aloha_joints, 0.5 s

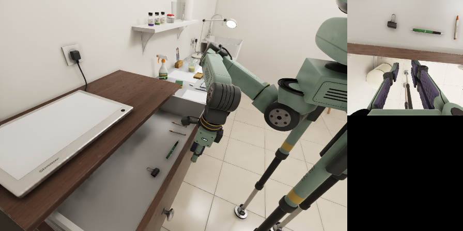R joints 26 108 -75 137 -75 91 107, 478 225 129, 17 0 -99, 10 -99 2, 30. Torso joints 606. Camera 407 608 566, 32 -74 -59, -90 -43 4
[0.458, 1.886, -1.301, 2.387, -1.315, 1.584, 1.864, 0.25, 0.606]

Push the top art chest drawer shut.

[0.505, 1.883, -1.403, 2.238, -1.563, 1.571, 1.655, 0.25, 0.606]
